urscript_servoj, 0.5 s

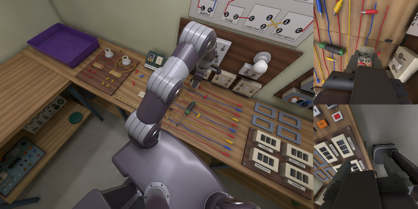R joints 40 16 16 104 0 44 42, 348 -428 172, 1 0 -100, -99 -13 -1, 94. L joints 6 46 5 87 0 42 101, 522 238 77, -1 0 -100, 96 29 -1, 41. Torso joints 685. Base. Camera -12 46 728, 34 34 -88, 71 -70 0
servoj([0.7000, 0.2752, 0.2713, 1.8152, 0.0074, 0.7685, 0.7366]) # right
rq_move(0) # right
servoj([0.1053, 0.7948, 0.0874, 1.5269, -0.0047, 0.7403, 1.7680]) # left
rq_move(144) # left
set_torso([0.685])
set_base([0.000, 0.000, 0.0000])

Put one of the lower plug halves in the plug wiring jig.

servoj([0.6940, 0.2603, 0.2729, 1.8289, 0.0046, 0.7646, 0.7445]) # right
servoj([0.1139, 0.7923, 0.0893, 1.5313, 0.0007, 0.7350, 1.7554]) # left
rq_move(160) # left
set_base([-0.010, 0.028, 0.0343])
